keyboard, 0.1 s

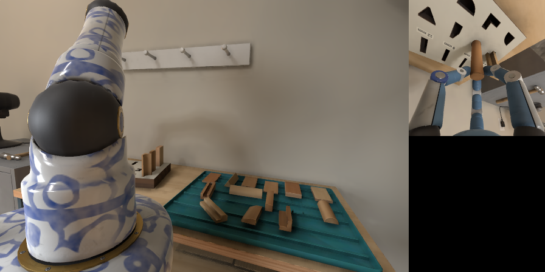R -449 170 848, -16 95 26, -99 -17 1, 19, tips 0 -20 146, 18 10 146, -10 5 144. Base. Camera 314, 0 15 99, 100 -3 0

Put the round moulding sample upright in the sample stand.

> f2 x15
